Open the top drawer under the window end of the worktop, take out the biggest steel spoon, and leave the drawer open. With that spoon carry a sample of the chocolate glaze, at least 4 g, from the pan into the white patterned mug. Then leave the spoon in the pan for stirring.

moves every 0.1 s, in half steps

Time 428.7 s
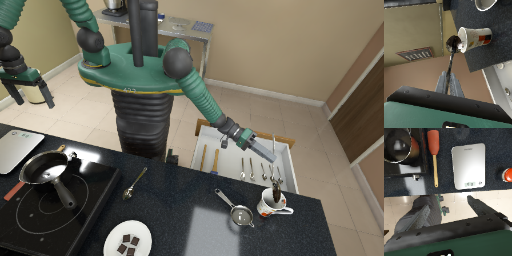C543 R359634406500600500400500504110e389513455 L598641361578515440514591540012e499567393

hold
hold
hold
L500496503498498504500
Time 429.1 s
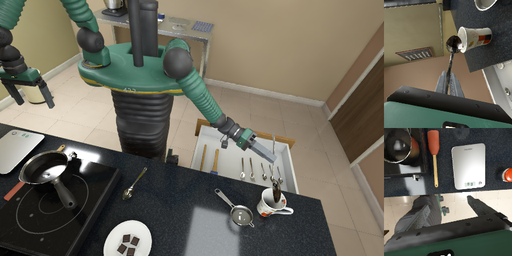C543 R359634406500600500400500504110e389513455 L598641361578515440513591540012e499568393

L500498503497496510500
L502500503496494521500
L502500503495492529500
L504502505495490532500
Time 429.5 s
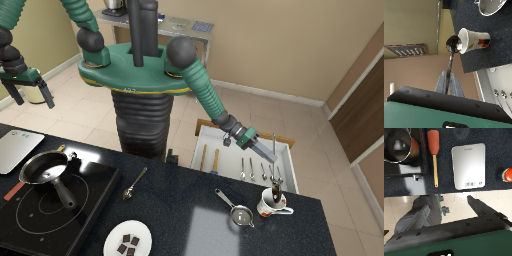C543 R359634406500600500400500504110e389513455 L598642361578526443496592538012e501560396

L504504505495488535500
L502502503495488535500
L502502503495488535500
L502502503495488535500
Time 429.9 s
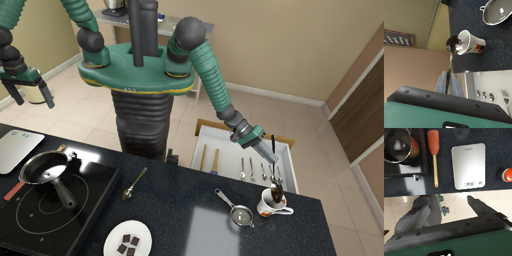C543 R359634406500600500400500504110e389513455 L599643362574544449470589533012e507548402

L501502502495488535500e530456535
L500502503495488535500
L500504503493490536500
L501504504493490536500
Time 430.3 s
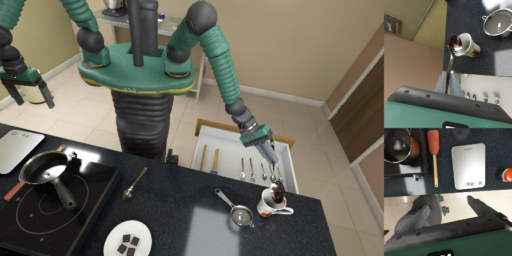C543 R359634406500600500400500504110e389513455 L599645362566559453448581527012e514539410

L501502504495490535500
L498502504496490537500
L497504502493492536500
L497504502493492536500
